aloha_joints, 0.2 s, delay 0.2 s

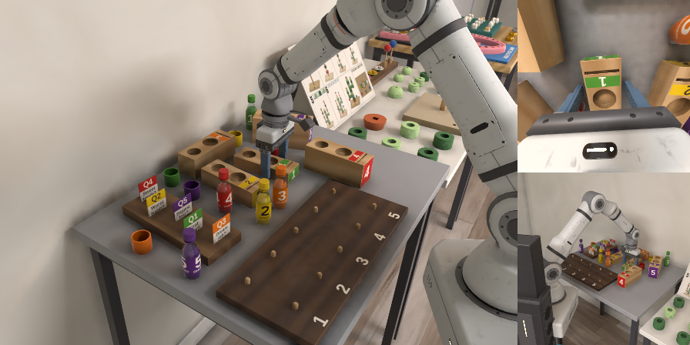R joints 42 39 96 0 45 -14, 486 -379 802, 0 0 -100, 46 89 0, 76. Torso joints 399. Base. Camera 471 610 1417, 5 -84 -54, -100 -6 1
[0.727, 0.674, 1.673, 0.000, 0.794, -0.252, 0.69, 0.399, 0.000, 0.000, 0.000]

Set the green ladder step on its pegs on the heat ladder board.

[0.728, 0.676, 1.676, 0.000, 0.788, -0.252, 0.45, 0.399, 0.000, 0.000, 0.000]
